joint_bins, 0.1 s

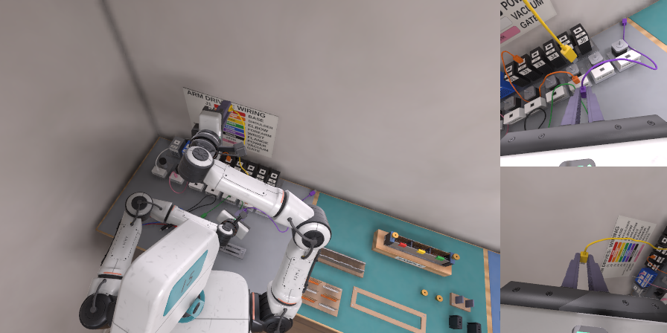R joints 148 15 -92 78 -105 92 158, 542 -90 680, 92 -19 -34, -33 6 -94, 17. L joints 91 -3 -109 103 -139 71 82, 456 -146 104, 62 -28 -73, -58 -79 -19, 13. Torso joints 388. Base. Camera 4 -145 1274, 51 -2 -86, 1 -100 3

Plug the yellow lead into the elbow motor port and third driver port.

128 128 128 128 128 128 128 0 120 124 131 113 141 121 119 0 128 128 128 128
